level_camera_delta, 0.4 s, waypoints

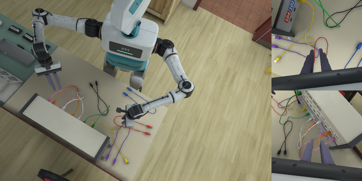R -338 1070 428, 18 87 -47, -94 0 -35, 24. L 81 1181 261, -19 98 0, -1 0 100, 19. Base. Camera 2099, 13 92 37, 99 -13 0

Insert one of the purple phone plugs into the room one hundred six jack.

R500500500 L531593503499531490500 B500500500
